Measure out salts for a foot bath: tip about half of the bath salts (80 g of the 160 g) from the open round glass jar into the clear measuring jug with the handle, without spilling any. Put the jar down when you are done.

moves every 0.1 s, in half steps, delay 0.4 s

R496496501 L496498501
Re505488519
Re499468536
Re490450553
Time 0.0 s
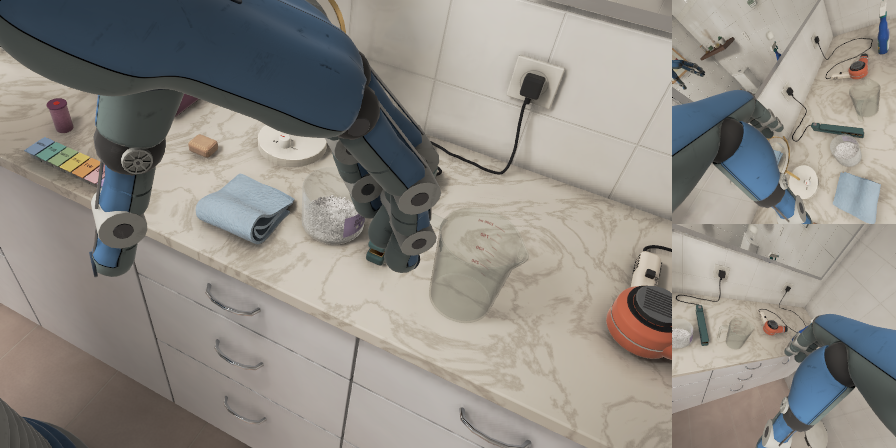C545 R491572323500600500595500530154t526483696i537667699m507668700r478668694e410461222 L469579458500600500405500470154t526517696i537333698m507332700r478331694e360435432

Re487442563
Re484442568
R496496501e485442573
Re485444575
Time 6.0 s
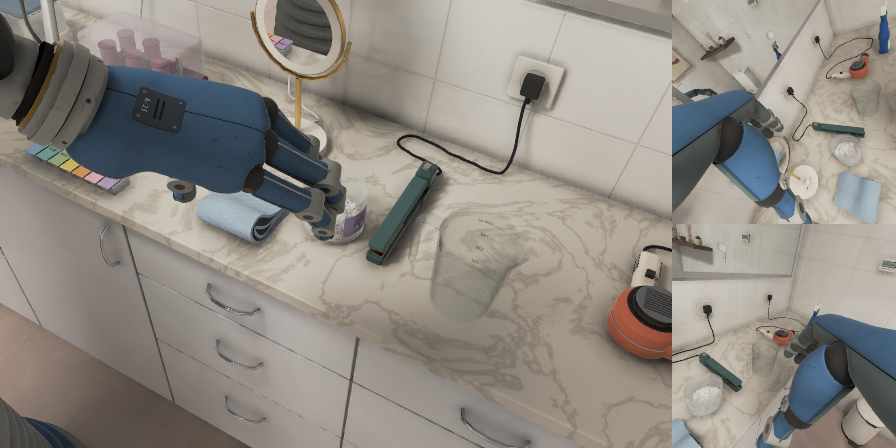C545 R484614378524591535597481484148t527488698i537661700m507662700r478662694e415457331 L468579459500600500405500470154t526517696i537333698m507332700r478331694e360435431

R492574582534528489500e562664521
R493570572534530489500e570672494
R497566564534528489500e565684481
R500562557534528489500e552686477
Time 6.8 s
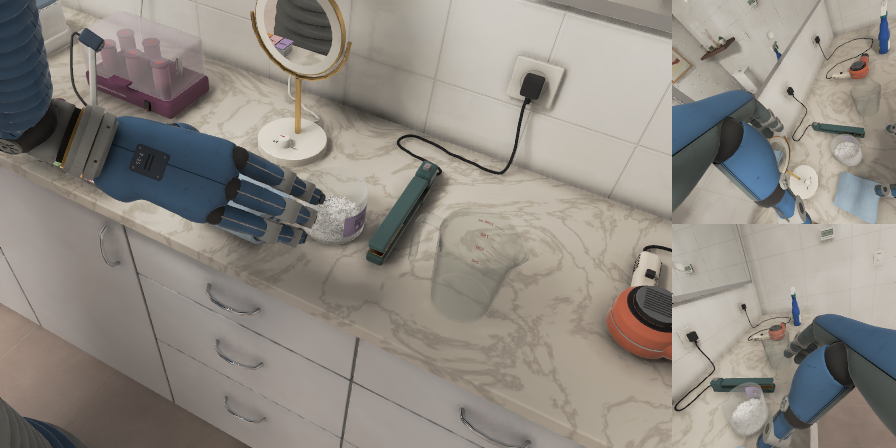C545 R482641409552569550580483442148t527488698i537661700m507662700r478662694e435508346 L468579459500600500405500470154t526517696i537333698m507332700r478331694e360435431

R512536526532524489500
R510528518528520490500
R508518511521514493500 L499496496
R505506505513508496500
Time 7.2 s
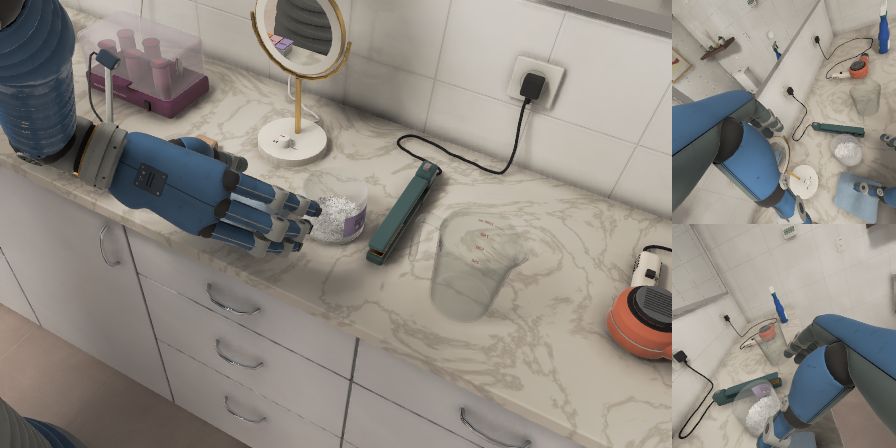C545 R484650418567555551565490425148t527488698i537661700m507662700r478662694e438538345 L468579459500600500405500470154t526517696i537333698m507332700r478331694e360435431

hold
hold
hold
hold
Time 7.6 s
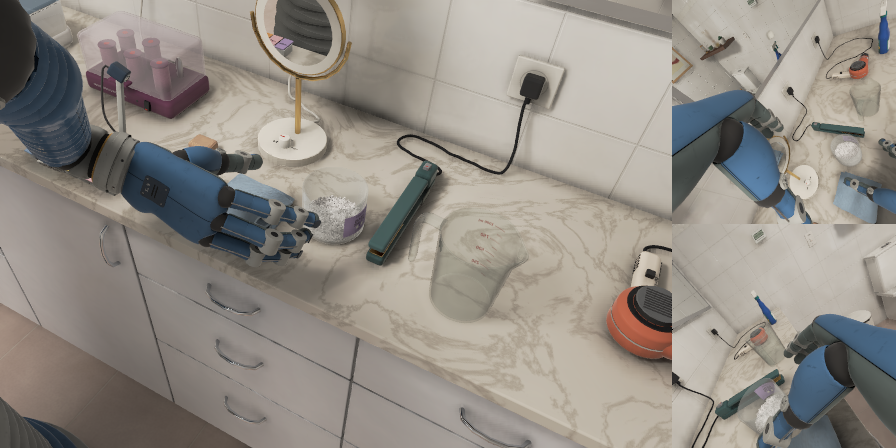C545 R486655421576544548554499416148t527488698i537661700m507662700r478662694e433554348 L468579459500600500405500470154t526517696i537333698m507332700r478331694e360435431

hold
R499494496
hold
hold
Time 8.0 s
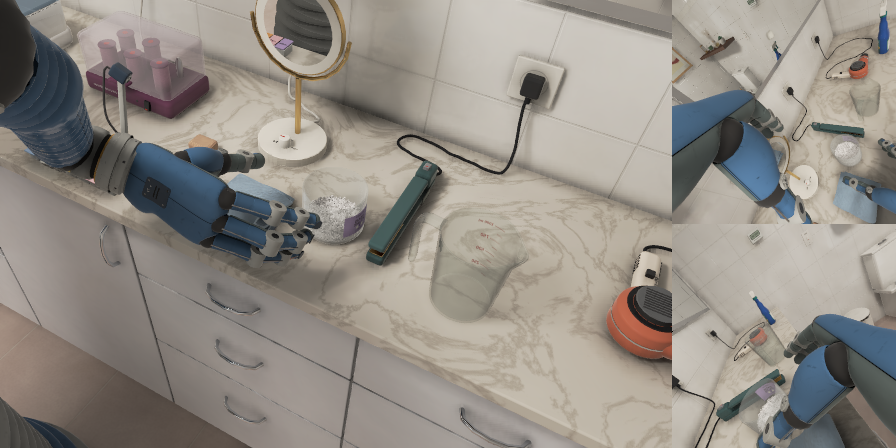C545 R487655421576543549554500416148t527488698i537661700m507662700r478662694e432555348 L468579459500600500405500470154t526517696i537333698m507332700r478331694e360435431

hold
R500496498i500498500m500499500
R509504505t500505500i500494500m500495500r500495500
R522512513
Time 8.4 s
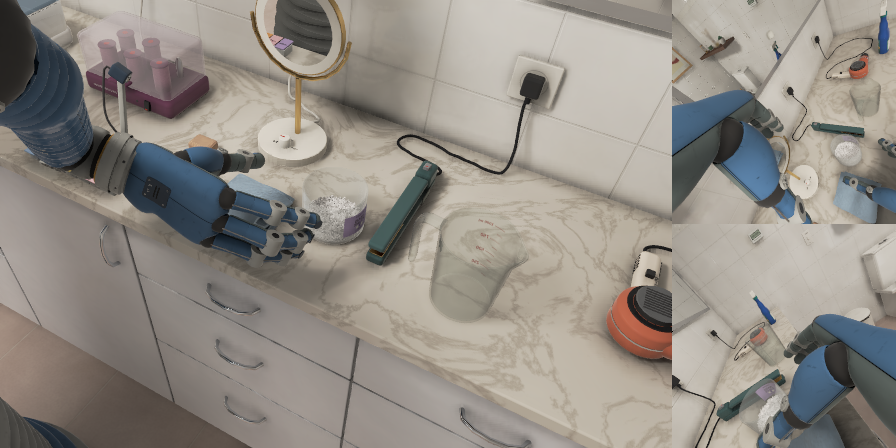C545 R487655421576543549554500416148t527488698i537661700m507662700r478662694e433555348 L468579459500600500405500470154t526517696i537333698m507332700r478331694e360435431

R539524522t500504500i500495500m500495500r500495500e486552496
R550530528500500498500t500503500i500495500m500495500r500495500e481566493
R558534533t500504500i500495500m500495500r500495500
R561532535i500495500m500495500r500495500
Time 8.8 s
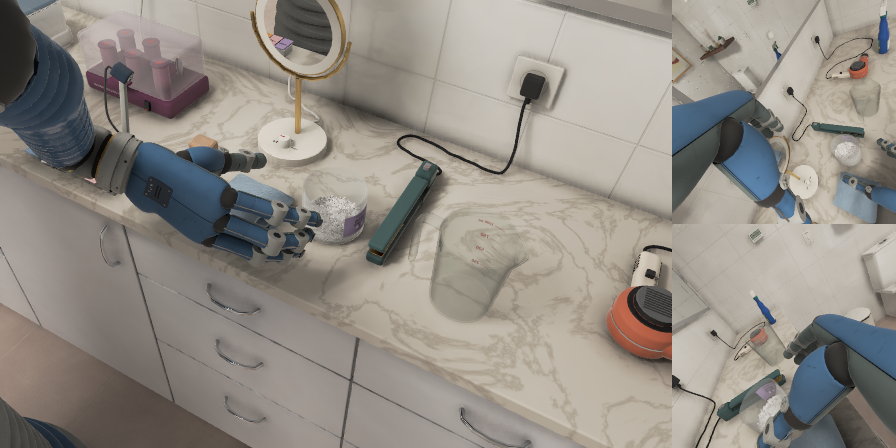C545 R489656422576543549554500416138t527492698i537656700m507658699r478658694e432556348 L468579459500600500405500470154t526517696i537333698m507332700r478331694e360435431

R560530535502498500500t500504500i500495500m500495500r500495500e465566507
R556526534t500504500i500495500m500495500r500495500e460568508
R547522525i500495500m500495500r500495500
R536514517t500503500i500495500m500495500r500495500
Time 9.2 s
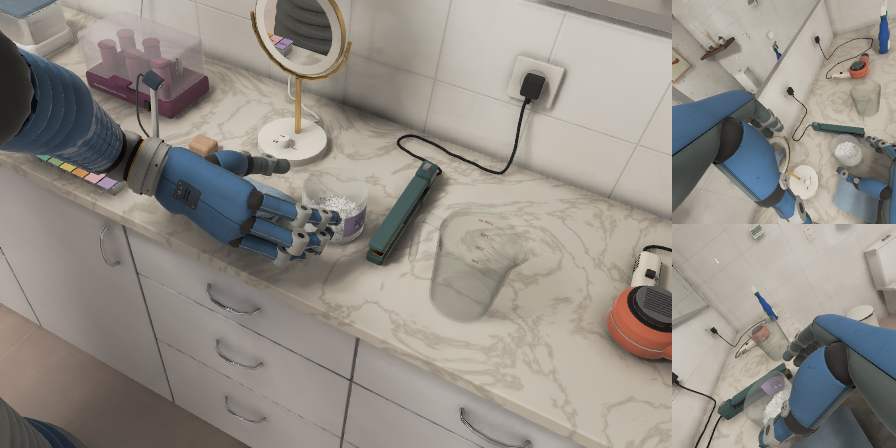C545 R497661428577542548553499415130t527496698i537650700m507653699r478653694e429564348 L469579459500600500405500470154t526517696i537333698m507332700r478331694e360435431

R519506509t500503500i500495500m500495500r500495500
Rt499503500i500495500m500495500r500495500
Rt499503499i500499500m500495500r500495500
Rt500503499m500495500r500495500
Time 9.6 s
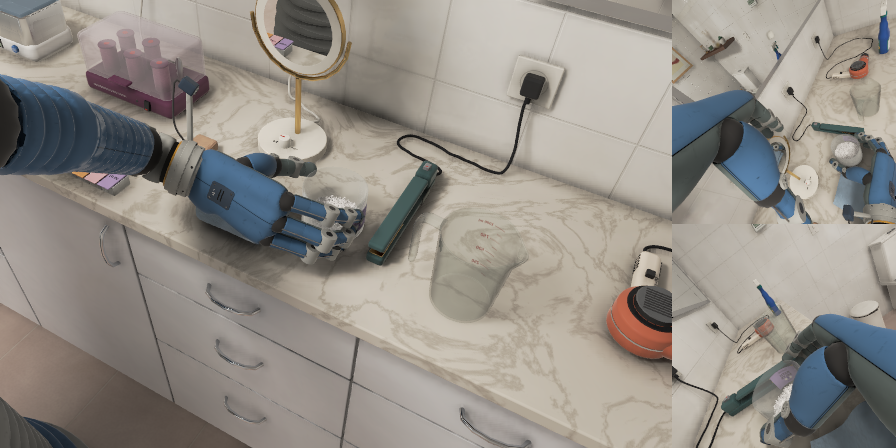C545 R508667434577542548553500415119t527501698i537644700m507647699r478647694e423574350 L468579459500600500405500470154t526517696i537333698m507332700r478331694e360435430

Rt500504500i500501500m500495500r500495500
Rt500506500m500501500r500495500
Rt500506500m500501500r500495500
R498494498t500505500i500497500m500498500r500499500
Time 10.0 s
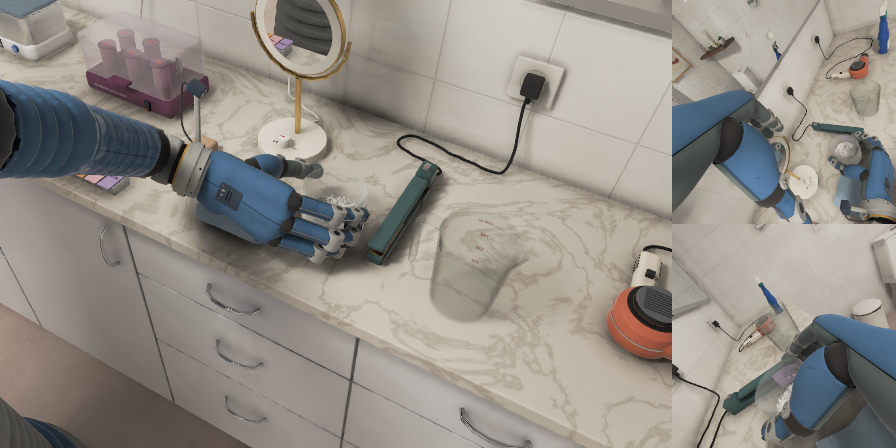C545 R509668435577542549554500416111t526505698i537641700m507641700r478641694e421576351 L468579459500600500405500470154t526517696i537333698m507332700r478331694e360435431

Rt500514500i500491500m500493499r500498500
Rt501525500i500485500m500490499r500496500
Rt501529499i500484500m500490499
Rt502530499i500483500m500488499r500495500
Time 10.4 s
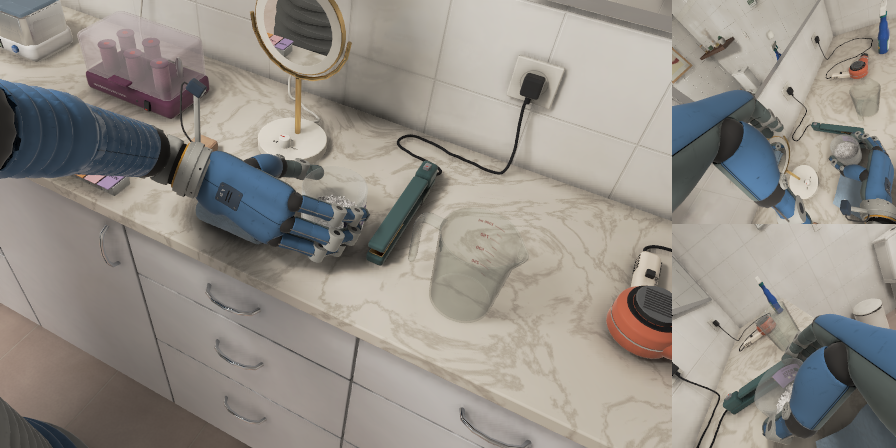C545 R509668435576542549554500416107t527509698i537642699m507641700r478637694e421576351 L468579459500600500405500470154t526517696i537333698m507332700r478331694e360435431

hold
hold
R499474496t501530498
R499450496
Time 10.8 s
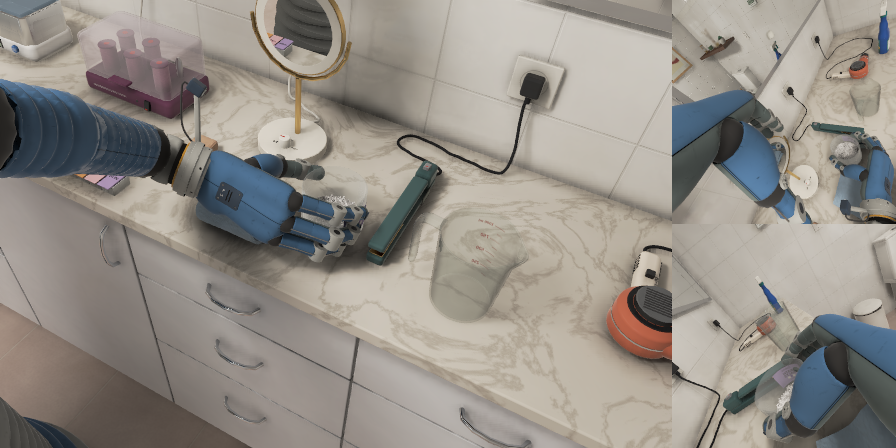C545 R509668435576542549554500416103t526510698i537639699m507639699r478637694e421576351 L468579459500600500405500470154t526517696i537333698m507332700r478331694e360435431

R503412494496498501500
R507384491491494505500
R514364486481488507500
R524360477470484512500
